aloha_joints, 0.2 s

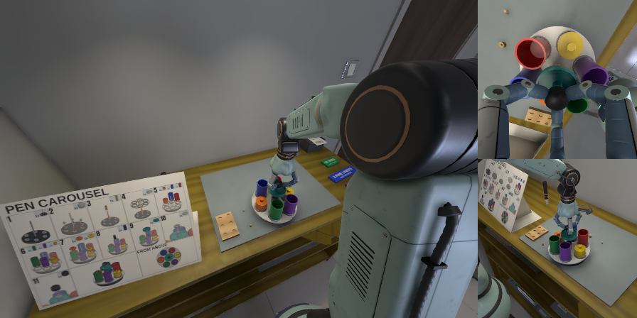R joints 19 9 110 3 55 168, 399 -138 162, 0 0 -100, -99 16 0, 28, tips 0 -23 132, 18 11 132, -19 11 132. Torso joints 293. Base. Camera 51 177 649, 72 -30 -62, -38 -93 0
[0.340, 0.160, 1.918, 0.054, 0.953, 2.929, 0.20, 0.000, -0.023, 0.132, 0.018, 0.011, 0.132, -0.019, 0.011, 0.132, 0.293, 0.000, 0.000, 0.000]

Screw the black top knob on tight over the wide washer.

[0.339, 0.161, 1.917, 0.053, 0.954, 2.927, 0.22, 0.000, -0.025, 0.132, 0.021, 0.012, 0.132, -0.021, 0.012, 0.133, 0.293, 0.000, 0.000, 0.000]
